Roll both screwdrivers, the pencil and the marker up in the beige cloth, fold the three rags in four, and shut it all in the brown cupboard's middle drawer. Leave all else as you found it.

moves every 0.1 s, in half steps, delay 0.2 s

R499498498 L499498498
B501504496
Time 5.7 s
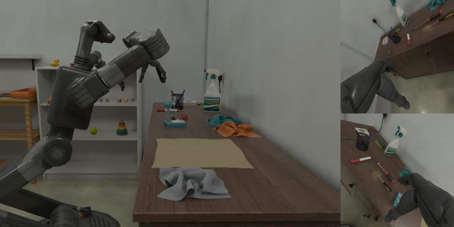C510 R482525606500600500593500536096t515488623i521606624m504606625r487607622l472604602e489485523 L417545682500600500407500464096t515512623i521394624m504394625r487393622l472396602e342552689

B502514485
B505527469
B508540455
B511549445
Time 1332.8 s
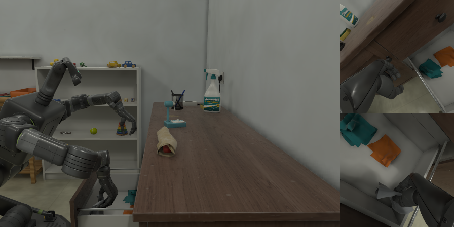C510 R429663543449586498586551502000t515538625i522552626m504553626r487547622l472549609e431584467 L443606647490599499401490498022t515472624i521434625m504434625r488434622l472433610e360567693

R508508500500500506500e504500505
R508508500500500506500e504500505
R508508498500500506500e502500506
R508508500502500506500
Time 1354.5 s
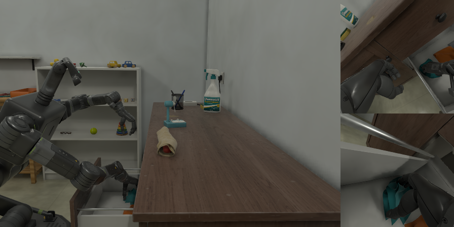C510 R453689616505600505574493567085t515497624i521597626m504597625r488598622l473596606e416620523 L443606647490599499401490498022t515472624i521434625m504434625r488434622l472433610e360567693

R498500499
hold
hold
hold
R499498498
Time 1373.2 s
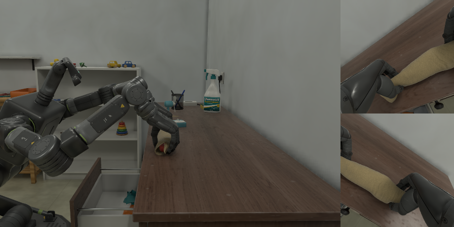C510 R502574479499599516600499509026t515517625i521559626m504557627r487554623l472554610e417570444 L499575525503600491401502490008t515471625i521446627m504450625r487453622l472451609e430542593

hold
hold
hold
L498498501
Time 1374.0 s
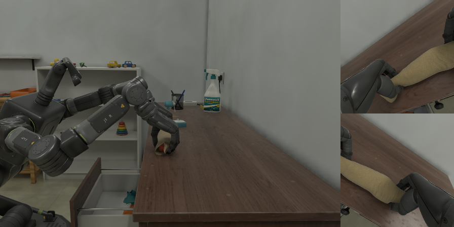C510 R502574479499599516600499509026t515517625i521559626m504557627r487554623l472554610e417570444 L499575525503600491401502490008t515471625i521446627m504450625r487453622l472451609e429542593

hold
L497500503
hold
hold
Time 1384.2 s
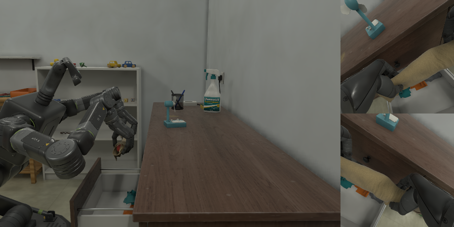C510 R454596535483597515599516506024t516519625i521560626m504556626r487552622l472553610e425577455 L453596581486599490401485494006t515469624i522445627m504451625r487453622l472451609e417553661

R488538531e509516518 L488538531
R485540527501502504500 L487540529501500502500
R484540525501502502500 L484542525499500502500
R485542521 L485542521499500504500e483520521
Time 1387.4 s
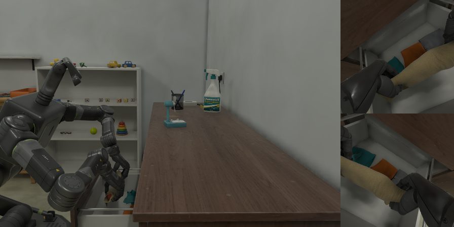C510 R440658553474595515597525506023t516520624i521561626m504556626r487552622l472553610e419610465 L438659599476597490403476494006t515469624i522445627m504451625r487453622l472451609e403583675

hold
R499496498 L499496496
hold
hold
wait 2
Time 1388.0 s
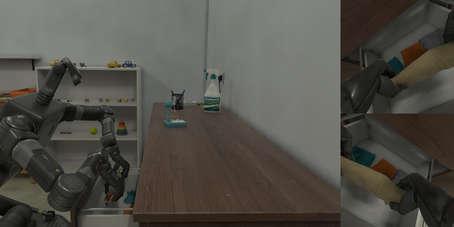C510 R440658552474595515597525506023t516520624i521561626m504556626r487552622l472553610e419610465 L438659599476597490403476494006t515469624i522445627m504451625r487453622l472451609e403584675

R499500498 L500500500
R501504498 L500502500
R501508498 L500506500
R502508499499500502500 L499508498
R500510500 L499510498
R500510500 L499510498
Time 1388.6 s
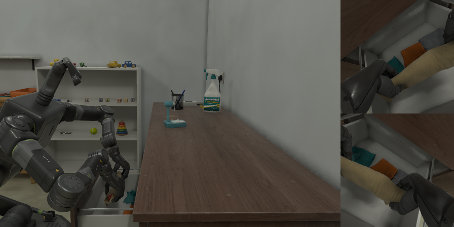C510 R440660552474595515597526506023t516520624i521561626m504556626r487552622l472553610e418610465 L438660599476597490403476494006t515469624i522445627m504451625r487453622l472451609e403584675

R499510498 L500510500501502502500
R501510498 L500510500
R501510498501502502500 L500510500
R500512500 L500510500500500500500
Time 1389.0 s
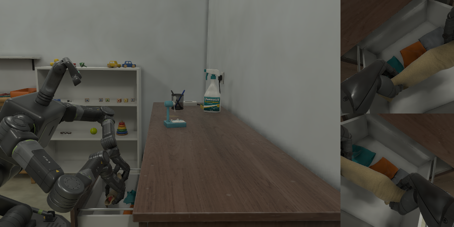C510 R440662552473595514596526506023t516520624i521561626m504556626r487552622l472553610e418611465 L439663599475596490403475494006t515469624i522445627m504451625r487453622l472451609e404586674

R500510500 L500508500
R502510499 L499508498
R501510498500500500500 L499510498501500502500
R502510499501500502500 L502510499
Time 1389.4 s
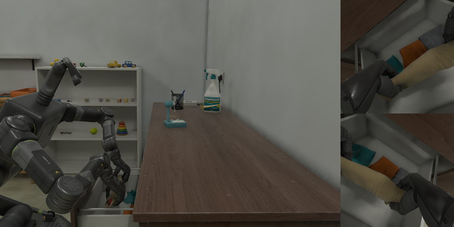C510 R441665552472595515596527505023t516520624i521561626m504556626r487552622l472553610e417612465 L439665599475596491404474494006t515469624i522445627m504451625r487453622l472451609e404587674

R502510499 L502510499
R502510499 L500508500
R499510498 L499510498
R500510500 L500510500501500502500
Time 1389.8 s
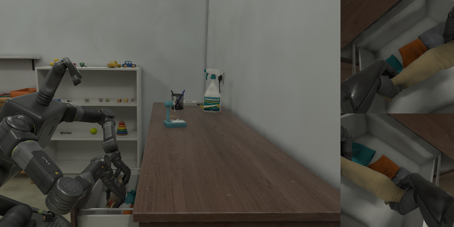C510 R441667552471595515596528506023t516520624i521561626m504556626r487552622l472553610e416613465 L439668599474596491404473494006t515469624i522445627m504451625r487453622l472451609e404588673

R502510499499500502500 L500510500e507500494
R502510499 L500510500e507500494
R502510499 L499508498
R500510500 L500510500
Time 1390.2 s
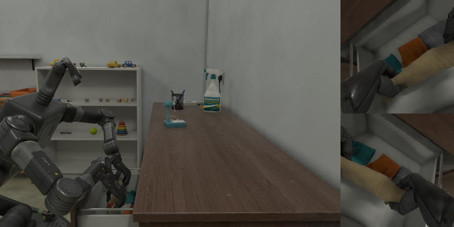C510 R441669552470594515595529506023t516520624i521561626m504556626r487552622l472553610e416614466 L439670599473596491404472493006t515469624i522445627m504451625r487453622l472451609e405588672

R500508500 L502510499498502501500
R502508499 L502510499499502502500
R502510499501502502500 L499508498
R502510499 L499508498
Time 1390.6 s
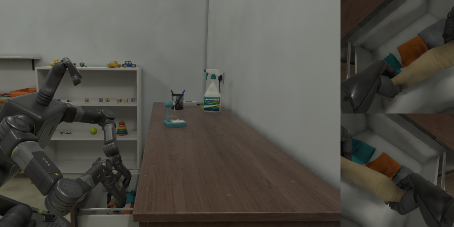C510 R441672552470594514595529506023t516520624i521561626m504556626r487552622l472553610e416615466 L440672599473596490404472494006t515469624i522445627m504451625r487453622l472451609e405590672

R500510500 L500510500500500500500
R500510500500500500500 L500510500
R501510498 L500510500501500502500
R501510498501500502500 L499510498
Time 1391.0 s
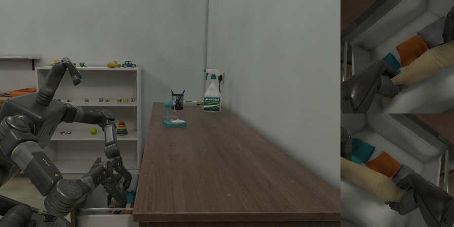C510 R442674553469594515595530505023t516520624i521561626m504556626r487552622l472553610e415616466 L440675599472595490404471494006t515469624i522445627m504451625r487453622l472451609e405591671

R502510499 L500510500
R502510499 L500510500
R502508499 L502508499
R500508500 L499506498
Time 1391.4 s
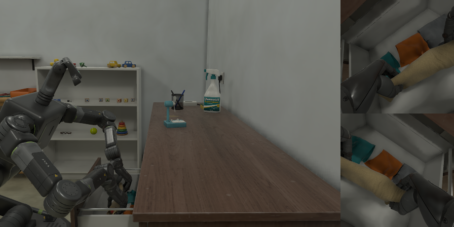C510 R442677552468594515595531506023t516520624i521561626m504556626r487552622l472553610e415616466 L440678599471595491405470494006t515469624i522445627m504451625r487453622l472451609e406592670

R500504500 L500502500
hold
hold
hold
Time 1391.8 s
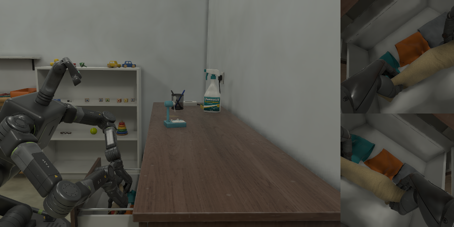C510 R442679552468594515595531506023t516520624i521561626m504556626r487552622l472553610e414617467 L441679599471595491405470494006t515469624i522445627m504451625r487453622l472451609e406593670

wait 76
R498500499 L498498499
R498500499499500502500 L498500499501500502500
R496504499 L496504499
R496504501 L496506499
R496508499 L494506500
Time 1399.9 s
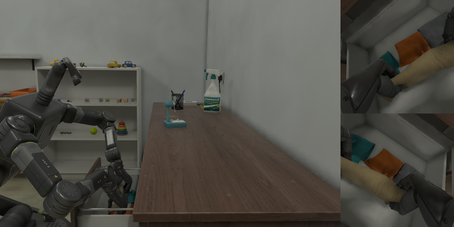C510 R442679552467593515594532506023t516520624i521561626m504556626r487552622l472553610e414617467 L440679599470595491405469493006t515469624i522445627m504451625r487453622l472451609e406593670

R496508499 L493506498
R493508498 L491508498
R493508498 L491508498
R491508498 L491508498498500501500
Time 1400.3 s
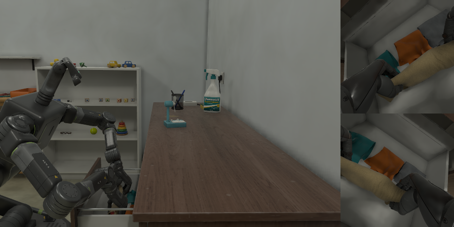C510 R441681552467593515594532506023t516520624i521561626m504556626r487552622l472553610e413618467 L439681599470595491405469493006t515469624i522445627m504451625r487453622l472451609e406594670

R492508500 L492506500
R492506500 L490506501
R491506498e502500501 L490504501e503500497
R489506499 L489506499
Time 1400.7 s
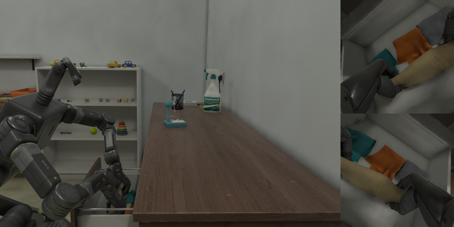C510 R440683552467593515594532506023t516520624i521561626m504556626r487552622l472553610e413619467 L438683599470595490405469493006t515469624i522445627m504451625r487453622l472451609e405595670

R489506499 L489504499
R489504499 L489504499
R489504499 L487504499
R489506499 L489506499
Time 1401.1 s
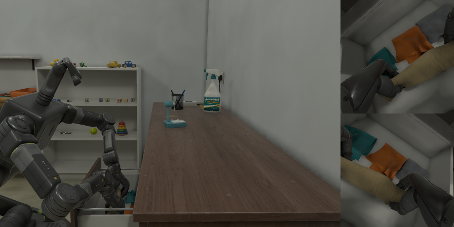C510 R438684552467593515594532506023t516520624i521561626m504556626r487552622l472553610e412619467 L436685598470595490405469493006t515469624i522445627m504451625r487453622l472451609e405596670

R489506499 L487506499
R489506499 L489506499
R489504499 L489504499
R489506499 L489506499
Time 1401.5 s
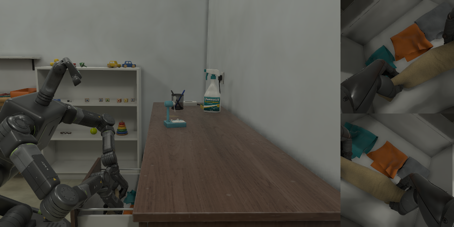C510 R436686552467593515594532506023t516520624i521561626m504556626r487552622l472553610e411620467 L434686598470595490405469493006t515469624i522445627m504451625r487453622l472451609e404597670

R491506498 L489506499
R492508500 L490506501
R492508500 L492506500
R494506500 L494506500
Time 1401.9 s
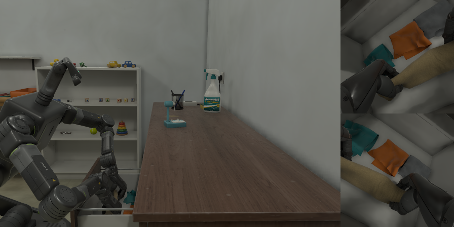C510 R434688552467593515594532506023t516520624i521561626m504556626r487552622l472553610e410621466 L432688598470595490405469493006t515469624i522445627m504451625r487453622l472451609e404598670

R496506499 L496506499
R498504499 L496504499
L496502499
hold
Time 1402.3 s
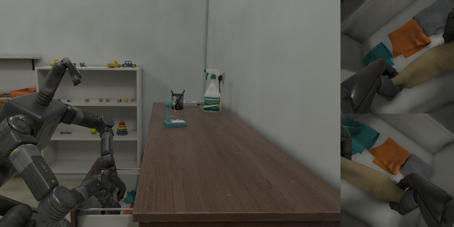C510 R433689552467593515594532506022t516520624i521560626m504555626r487552622l472553610e409622467 L431689598470595490405469493006t515469624i522445627m504451625r487453622l472451609e403599670

R500498500 L500498500
hold
hold
hold
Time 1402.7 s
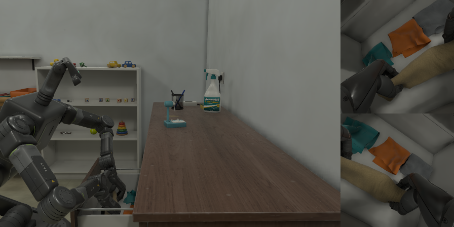C510 R433689552467593515594532506022t516521624i521560626m504555626r487552622l472553610e409622467 L431689598469595490405469493006t514469624i522445627m504451625r487453622l472451609e403599670

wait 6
Rt501523495i499489496m500494497r500498499l500499500 L498496499t502481494i498515494m501504498r500499500l500499500
R498496499t500512498i499500499m500506500r499509501l498510502 L496494499t502492498i499503499m500493501r499491501l498492502
Rt499495500i500517500m500523500r500524501l498524502 Lt501508500i500484501m500478502r498475501l498478502
R498494499t499485500i500525499m500527499r500529500l501527501 L498494499t500518500i499475499m500474501r499472501l500471500
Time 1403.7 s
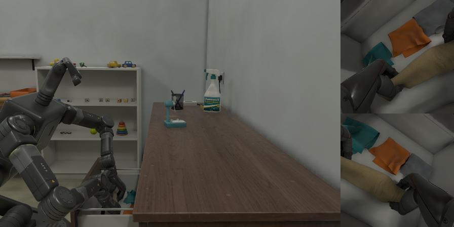C510 R433689552467593515594532506022t516522624i521561626m504556626r487554623l471555610e410622467 L431689598469595490405469493006t515468624i523445627m504450625r487451622l472449610e403599670

Rt500481500i500524499r499526499l502521499 L498494499t500521500i498478498m500481499r501481500l502478499
R498498499t500488500i500519499m500516500r500520498l501514497 L498496501t500513500i499482497m500490498r502490499l502490499
R498500499t500496500i500512499m500516500r501516498l502509498 L498498501i499486497m500490499r501493499l501494499
R498500499i500510498m500515499r502514498 L498496501i499489498m500494500l501496499
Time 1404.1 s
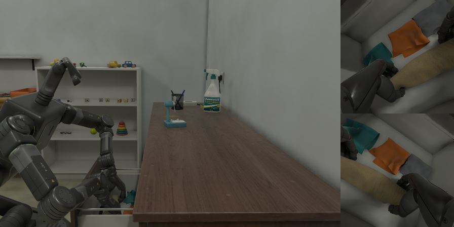C510 R433688552468593515595532506061t515507624i521585625m504581625r487581622l471584611e410622467 L431688598470595490405469494047t515486624i521423625m504425625r487424622l472421610e403599670

Ri500507499m500513499r502510499
R499500498i500503500r501507500 L498496501t500499500i500496500m500497501
Ri500495501m500508501 L498494501i500499501
R498500499i500493501r499503501 L498494501i500501501
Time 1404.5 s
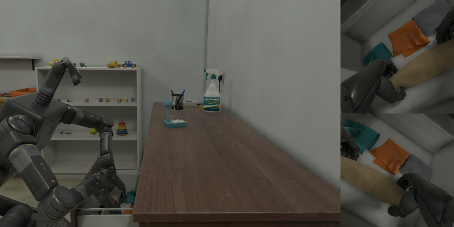C510 R433687552468594514595532505072t515506624i521595624m504591623r489592620l473590609e410622467 L430688598470595490405469494055t515487624i520413623m504420625r487419622l473417609e403599670

R498498499m500504502r499501501 L498494501i501504502
R498498499r499500501 L498494499i501506501m500501500
R498498499i500499500m500502502r499498501 L498494499
R496498499i500499500m500501501r499496501 L498494499i500503500
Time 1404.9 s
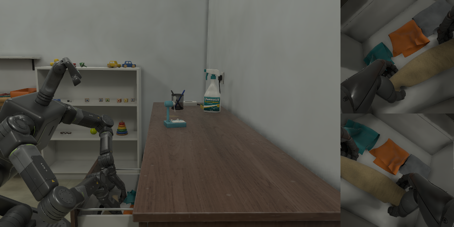C510 R432687552468594514595532505069t515506624i521588625m504592625r488593621l473590609e410622466 L430687598470595490405469493053t515486624i521418625m504419625r487419622l473417609e403598671

Rm500500501r500495500
Rm500499501
Rm499498501
Rm499497501
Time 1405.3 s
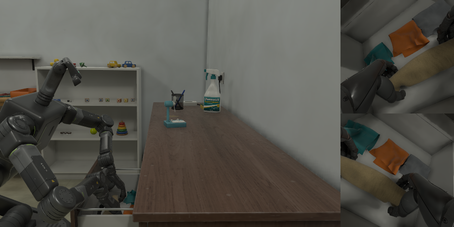C510 R432686552468594514595532505069t515506624i521587625m504592626r488588621l473590609e410622466 L430687598470595490405469493052t515486624i521419625m504419625r487419622l473417609e402598671

Rm499497500
Rm500497500
hold
Rm500498500
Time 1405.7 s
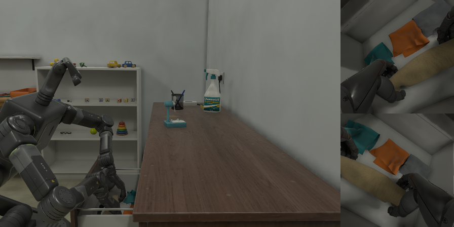C510 R432687552467593514595532505067t515506624i521587625m504589626r488588621l473590609e410622466 L430687598470595490405469493052t515486624i521419625m504419625r487419622l473417609e402598671

hold
Rm500498499
hold
R500492500m500500499 L500492500
R502486499m500501500 L500486500
R504474499 L504474499
R506466498 L504466499
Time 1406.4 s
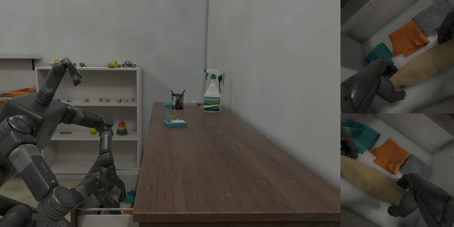C510 R432686552467593515594532506066t515506624i521587625m504587625r488588621l473590609e410622466 L430686598470595490405469493052t515486624i521419625m504419625r487419622l473417609e402598671

R508456498 L506456500
R510450499 L509450504
R510448497498500499500e520478498 L510446505502502499500e505468509
R510448497497500497500e521476500 L511446509503502497500e505466509
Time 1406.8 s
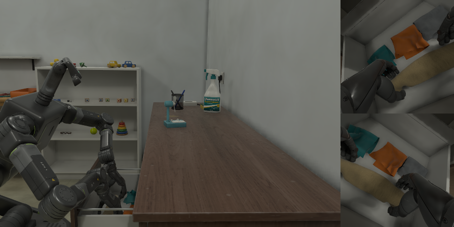C510 R434678552467593515594532505066t515506624i521587625m504587625r488588621l473590609e412619465 L431678599470595490405469493052t515486624i521419625m504419625r487419622l473417609e402594673

R511448495495500495500 L509448510503504497500
R511448495495500495500 L510450512503504497500
R511448495495500495500 L512448513503504495500
R510450493495500495500 L512448513503504495500
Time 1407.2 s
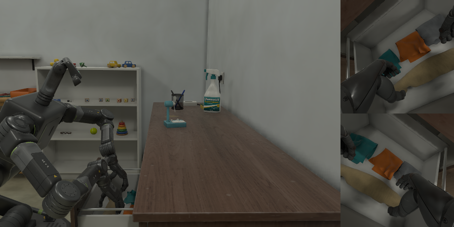C510 R436669551470595512595530504066t515506624i521587625m504587625r488588621l473590609e415615465 L434669601471595492404471495052t515486624i521419625m504419625r487419622l473417609e402588675

R510448493496500493500 L511448516503502495500
R510448493496500495500 L510448514503502497500
R510450491495500495500e519474501 L511448516503504497500
R511452487495500495500e518472499 L509450518503504495500
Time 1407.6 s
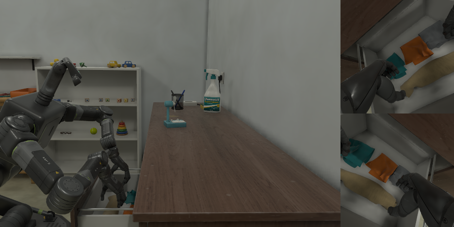C510 R438660550473596509596527504066t515506624i521587625m504587625r488588621l473590609e418611466 L436660603474596494404474496052t515486624i521419625m504419625r487419622l473417609e400583678

R509456481495500495500e512474492 L509454524503502495500
R507456475496500495500e506476484 L508456529503500495500
R506458469496500495500 L507458531503500495500
R505460467496500495500 L505460532501500496500
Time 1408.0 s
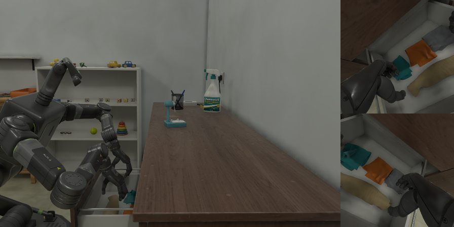C510 R441650546476597506597523502066t515506624i521587625m504587625r488588621l473590609e421606464 L438650608477597497403477497052t515486624i521419625m504419625r487419622l473417609e396578681

R507460465496500495500 L506460534501500496500
R507460467496498495500 L506460534503500495500
R507460467496498495500 L506460536503502495500e468476518
R505460467496498495500 L506458536503502495500
